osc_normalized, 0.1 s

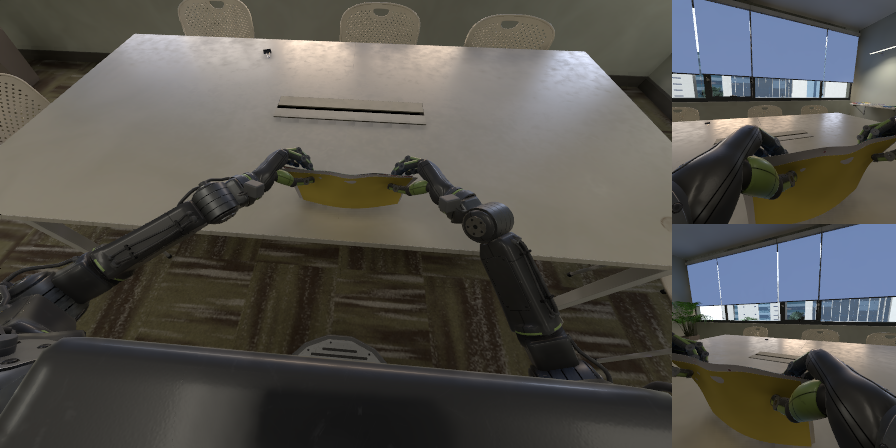R 506 -101 926, 30 70 -64, 90 1 43, 13, tips 19 38 125, 22 54 122, 4 77 125, -12 78 121, -27 80 109. L 505 104 935, 30 -71 -64, -90 0 -43, 13, tips 19 -38 125, 21 -55 122, 4 -77 125, -13 -78 122, -28 -80 109. Base. Head 5 58. Camera 91 6 1379, 53 4 -84, 8 -100 0

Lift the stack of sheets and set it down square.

[0.054, -0.001, 0.023, 0.001, 0.092, -0.007, 1.00, 0.000, 0.000, 0.000, 0.000, 0.000, 0.000, 0.000, 0.000, 0.000, 0.000, 0.000, 0.000, 0.000, 0.000, 0.000, 0.049, 0.000, 0.044, -0.004, 0.095, -0.001, 1.00, 0.000, 0.000, 0.000, 0.000, 0.000, 0.000, 0.000, 0.000, 0.000, 0.000, 0.000, 0.000, 0.000, 0.000, 0.000, 0.000, 0.000, 0.000, 0.000, 0.000]
